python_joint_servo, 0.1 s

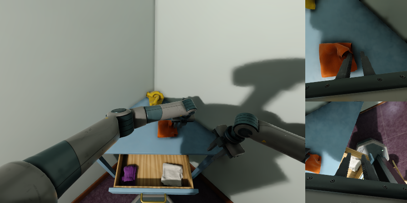R joints 23 62 -48 133 -118 87 -45, 368 -300 933, -4 13 -99, -97 -24 0, 35. L joints 55 -11 -85 60 -135 81 -104, 586 -171 829, 16 3 -99, 5 -100 -3, 28. Torso joints 874. Base. Head 0 49. Camera 134 -4 1596, 66 0 -75, 0 -100 0
right.servo_j([0.406, 1.089, -0.842, 2.323, -2.052, 1.514, -0.785])
right.gripper.move(0.035)
left.servo_j([0.955, -0.186, -1.492, 1.042, -2.363, 1.410, -1.823])
left.gripper.move(0.028)
torso.move(0.874)
base.move(0.000, 0.000, 0.000)
head.move(0.000, 0.848)

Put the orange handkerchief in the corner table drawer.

left.servo_j([0.974, -0.163, -1.467, 1.094, -2.331, 1.434, -1.821])
left.gripper.move(0.033)
